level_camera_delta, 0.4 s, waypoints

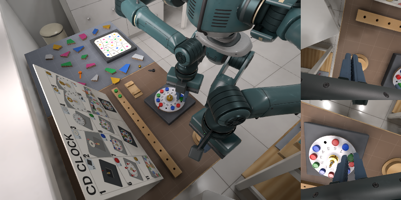R 87 512 377, 0 100 0, 91 0 -42, 14. L 126 474 171, 0 100 -1, -57 0 82, 3. Base. Camera 1332, -5 81 58, 100 6 0

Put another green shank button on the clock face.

R500513500500500500486 L500500500500500500503 B500500500
